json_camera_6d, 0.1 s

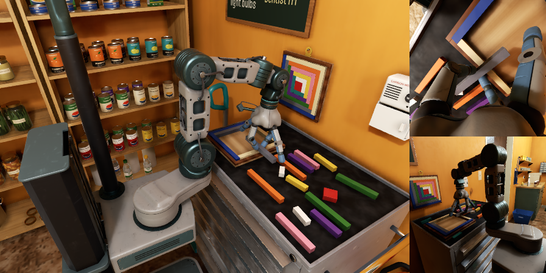R 208 31 958, -8 86 51, 87 -18 45, 15, tips 0 -17 157, 115 0 146, 0 17 158, -115 0 145. Base. Camera 1567, -2 -84 -54
{"arm": {"position": [0.208, 0.031, 0.958], "rotation": [-0.479, -0.479, 0.736, 0.874, -0.185, 0.449], "gripper": 0.015, "thumb": [0.000, -0.017, 0.157], "index": [0.115, 0.000, 0.146], "middle": [0.000, 0.017, 0.158], "ring": [-0.115, 0.000, 0.145]}, "base": [0.000, 0.000, 0.000]}

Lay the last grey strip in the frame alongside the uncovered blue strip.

{"arm": {"position": [0.157, 0.011, 0.992], "rotation": [-0.479, -0.488, 0.730, 0.872, -0.172, 0.458], "gripper": 0.000, "thumb": [0.000, -0.015, 0.157], "index": [0.115, 0.000, 0.146], "middle": [0.000, 0.013, 0.156], "ring": [-0.115, 0.000, 0.145]}, "base": [0.000, 0.000, 0.000]}
